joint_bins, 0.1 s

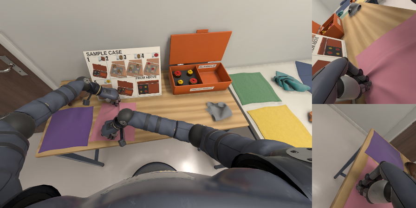R joints 30 -1 -69 84 41 -59 -22, 350 193 866, 0 2 -100, 3 100 2, 0, tips 15 46 123, 25 48 125, 4 45 124, -10 41 61, -22 40 55. L joints 57 34 -79 58 112 -60 -87, 560 187 865, 0 -2 -100, 3 100 -2, 0, tips 16 -45 124, 24 -48 125, 6 -45 124, -10 -43 56, -22 -42 51. Torso joints 829. Base. Head -8 58. Camera 118 -9 1525, 52 -7 -85, -14 -99 0

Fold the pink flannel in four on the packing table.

128 128 128 128 128 128 128 0 128 128 128 128 128 128 128 128 128 128 128 128 128 128 128 128 128 128 128 128 128 128 0 128 129 129 128 128 128 128 128 128 128 128 128 128 128 128 128 128 128 128 128 128
